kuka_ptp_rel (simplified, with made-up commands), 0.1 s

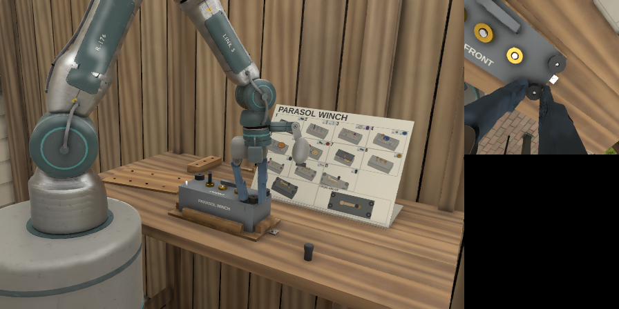R joints 27 18 127 -4 30 123, 409 -201 97, 5 -7 -100, 56 -83 9, 26. Torso joints 169. Base. Camera -322 -802 465, 70 66 -27, 70 -72 4

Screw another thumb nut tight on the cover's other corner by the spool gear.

GRIP(40.9)
